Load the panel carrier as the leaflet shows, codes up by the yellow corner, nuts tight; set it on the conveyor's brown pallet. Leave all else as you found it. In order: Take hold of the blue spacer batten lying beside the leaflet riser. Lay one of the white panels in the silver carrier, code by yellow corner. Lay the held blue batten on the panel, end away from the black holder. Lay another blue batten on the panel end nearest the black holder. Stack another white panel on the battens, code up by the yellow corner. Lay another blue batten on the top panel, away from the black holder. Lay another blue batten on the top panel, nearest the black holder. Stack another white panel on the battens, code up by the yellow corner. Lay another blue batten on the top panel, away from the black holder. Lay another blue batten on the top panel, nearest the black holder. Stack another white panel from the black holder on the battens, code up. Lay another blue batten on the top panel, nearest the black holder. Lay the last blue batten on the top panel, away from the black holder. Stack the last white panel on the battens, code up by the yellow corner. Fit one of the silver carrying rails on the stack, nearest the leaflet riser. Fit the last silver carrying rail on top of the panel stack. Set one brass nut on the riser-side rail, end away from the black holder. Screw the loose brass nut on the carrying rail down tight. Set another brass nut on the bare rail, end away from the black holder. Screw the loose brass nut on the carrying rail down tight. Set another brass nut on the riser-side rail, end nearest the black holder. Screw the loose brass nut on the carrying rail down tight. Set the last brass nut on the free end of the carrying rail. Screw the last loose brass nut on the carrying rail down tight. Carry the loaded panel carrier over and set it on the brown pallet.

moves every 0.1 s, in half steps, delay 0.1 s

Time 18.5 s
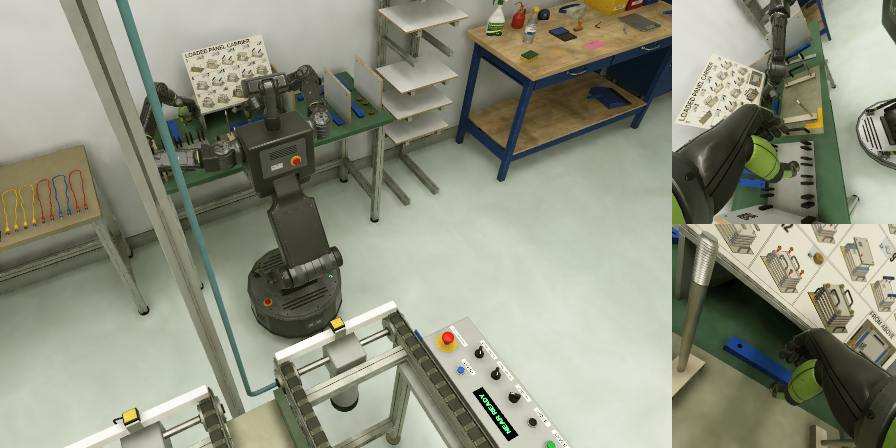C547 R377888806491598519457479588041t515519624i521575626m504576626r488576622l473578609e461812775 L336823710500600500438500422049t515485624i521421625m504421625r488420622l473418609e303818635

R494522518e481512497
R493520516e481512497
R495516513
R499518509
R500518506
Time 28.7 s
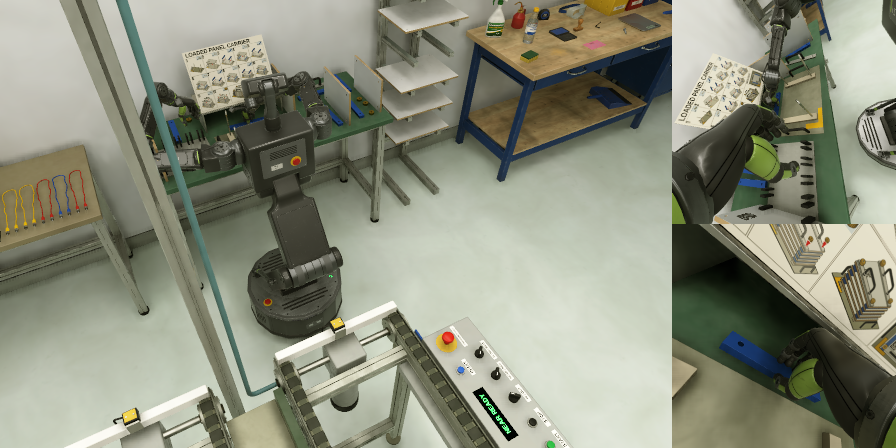C547 R376895809497600508460491591019t515533623i521566626m504569626r487561622l472562610e458818775 L336823710500600500438500422049t515485624i521421625m504421625r488420622l473418609e303818635

R501494502t500500499i500501500m500501500r500501500l500501500
R500492504t500498499i500503500m500504500r500504500l500504500
R498492505t500496500i500505500m500506500r500506500l500506500
R499494503t500491501i500507500m500504500r500511500l500512500
Ri500504500m500501500
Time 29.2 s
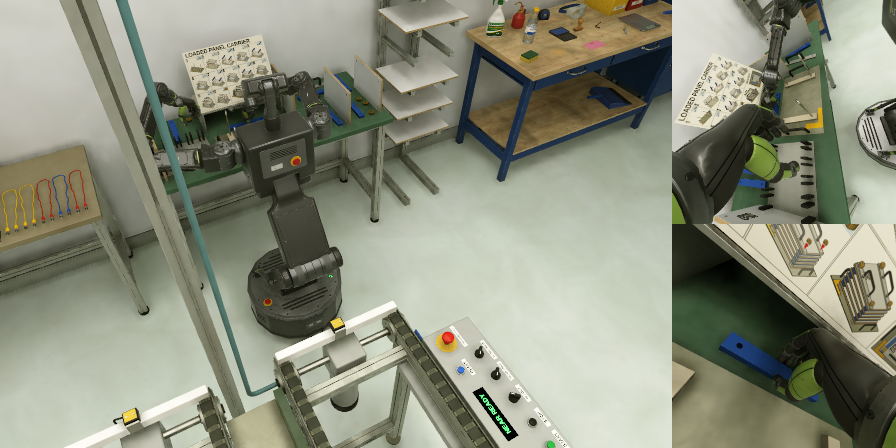C547 R375894810497600508460492591027t515530623i521570625m504573626r487565622l472567610e458818775 L336823711500600500438500422049t515485624i521421625m504421625r488420622l473418609e303818635

Rt500494501m500499499
R503498501m500498499
R503502501
R503508501t500499500
R502512499e493506499
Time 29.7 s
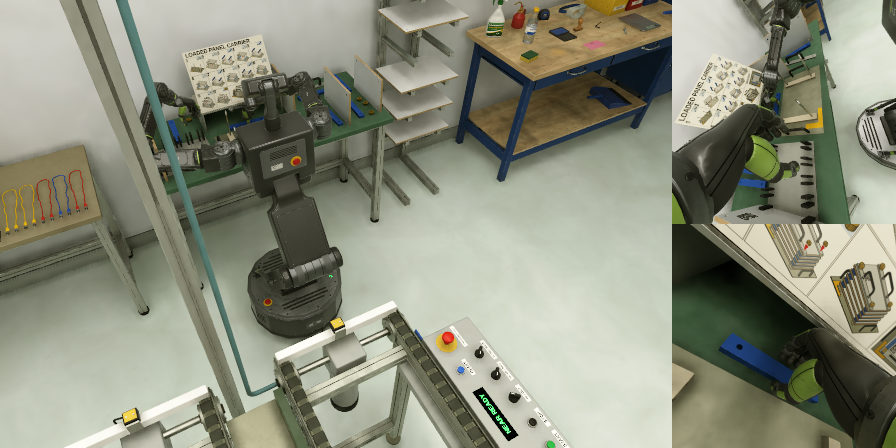C547 R375895810497600508460492591035t515522624i521573625m504572625r487573622l472575610e457819775 L336823710500600500438500422049t515485624i521421625m504421625r488420622l473418609e303818635

R504512498e493504499
R504506498e497502499
Re496504500
hold
hold
R502494499t500504500i500495500m500496500r500494500l501495500
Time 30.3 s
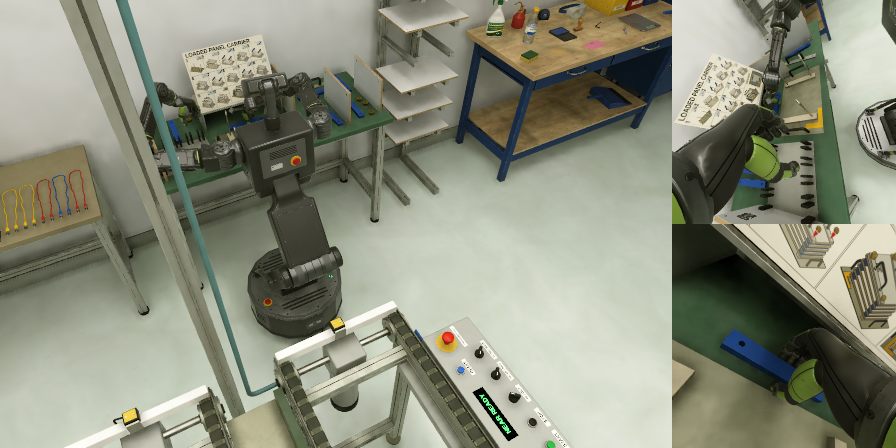C547 R375897810497600508460492591036t515522624i521573625m504572625r487573622l472575610e457819774 L336823710500600500438500422049t515485624i521421625m504421625r488420622l473418609e303818635

R502492499l501491500
Ri500495500m500496500r500494500l500496499
Rt500503500i500495500m500496500r500496500l500496499
Rt500498500m500496500
Rt500507499i500496499m500499500r500496499l500496500
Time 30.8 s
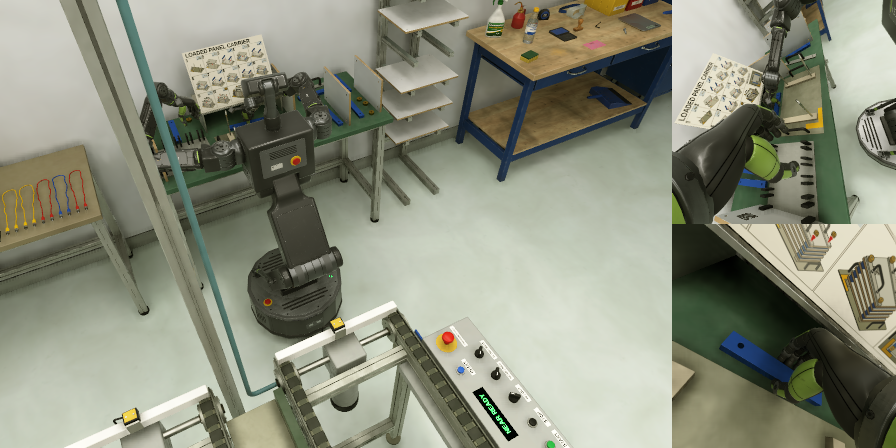C547 R375896810497600508460492591028t515524624i521567626m504567625r487566622l472568609e457819774 L336823710500600500438500422049t515485624i521421625m504421625r488420622l473418609e303818635

Rt502526492i499488496m500496498
Rt504541483i499481493m500492497
Rt505541481i499478492m500490496r501494498
Rt504539482i499476491m501488496r501493498l500498500
Rt503535485i499477492m501489496 Lt500494500i500506500m500505500r500506500l500505500
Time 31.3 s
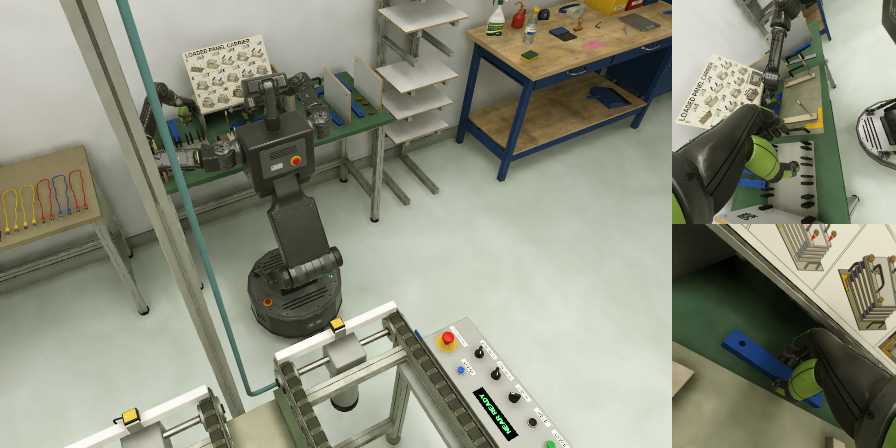C547 R375897810498600508460492591023t516528624i520567626m503567625r487564622l472565609e457819774 L336823710500600500438500422049t515485624i521421625m504421625r488420622l473418609e303818635

Rt502531487i500479493m501490496r500495499 Lt500489500i500512500m500511500r500512500l500511500
Rt501527490i501482494m500492497r500497499 Lt500493500i500508500m500508500r500508500l500506500
Rt500524492i501484495m500493497 Lt501489498i500505499m500502500r500505500l500505500
Rt499521493i500485496m500494498 Lt500497500i500502500m500503500r500503500l500503500
Rt499519494i500487496m501494498r500498500 Lt501489498i500506499l500504500
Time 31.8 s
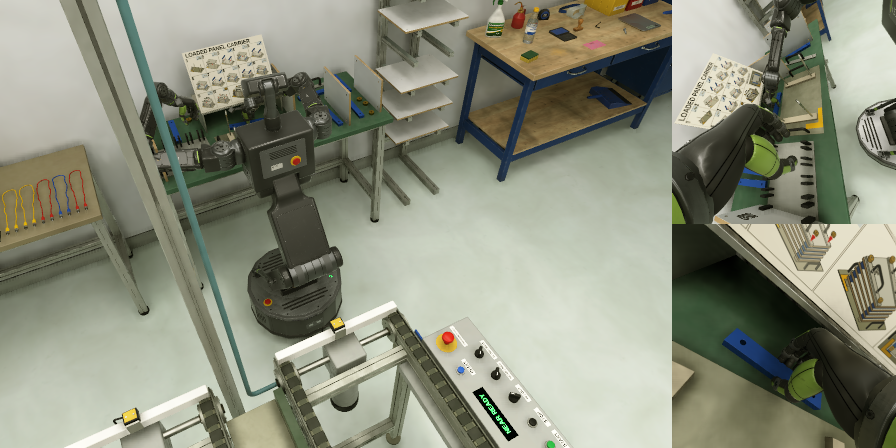C547 R375896810498600508460492591024t516527624i521567626m503566625r487563621l472563609e457819774 L336823710500600500438500422028t515473624i521431625m504429625r488430622l473427610e303818635

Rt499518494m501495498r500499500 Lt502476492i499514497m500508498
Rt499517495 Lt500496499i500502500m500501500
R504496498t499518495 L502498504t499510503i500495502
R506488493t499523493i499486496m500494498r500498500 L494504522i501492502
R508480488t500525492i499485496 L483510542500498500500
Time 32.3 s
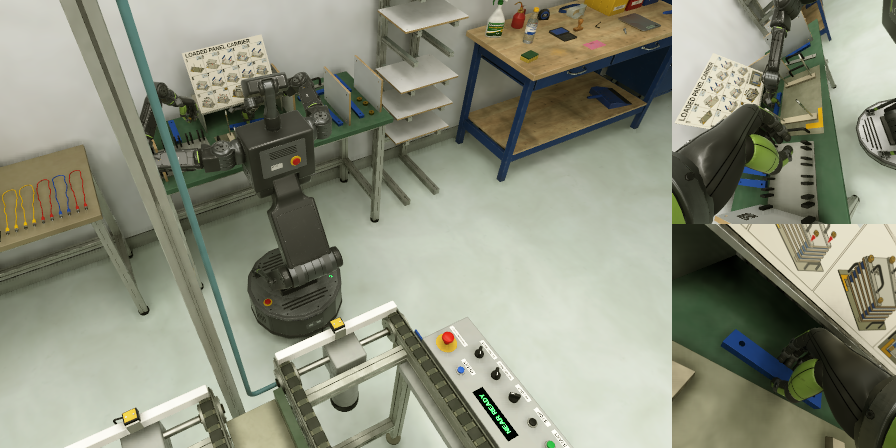C547 R375896810498600508460492591025t516526624i521566625m504566625r487563621l472563609e457818774 L336823711500600500438500422019t515468623i521435625m504433625r488432622l473430610e303818637

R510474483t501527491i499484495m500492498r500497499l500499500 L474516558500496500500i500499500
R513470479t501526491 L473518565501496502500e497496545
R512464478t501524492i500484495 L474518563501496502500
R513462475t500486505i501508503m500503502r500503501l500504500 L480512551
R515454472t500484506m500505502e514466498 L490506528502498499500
